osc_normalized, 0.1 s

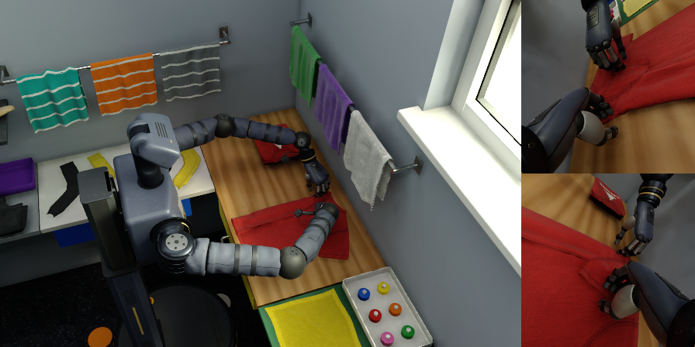R 619 -30 819, 0 0 -100, 34 94 0, 22, tips 15 28 124, 21 65 125, 4 65 125, -13 66 122, -27 68 109. L 665 128 819, 0 0 -100, -34 94 0, 22, tips 15 -28 124, 21 -65 126, 4 -65 125, -12 -65 122, -28 -67 109. Base. Camera 30 -1132 2397, 21 65 -73, 95 -32 -1

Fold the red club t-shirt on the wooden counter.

[0.000, -0.016, -0.001, 0.000, 0.000, 0.000, 0.54, 0.000, 0.000, 0.000, 0.000, 0.000, 0.000, 0.000, 0.000, 0.000, 0.000, 0.000, 0.000, 0.000, 0.000, 0.000, 0.000, 0.000, 0.000, 0.000, 0.000, 0.000, 0.52, 0.000, 0.000, 0.000, 0.000, 0.000, 0.000, 0.000, 0.000, 0.000, 0.000, 0.000, 0.000, 0.000, 0.000, 0.000, 0.000, 0.000, 0.000]
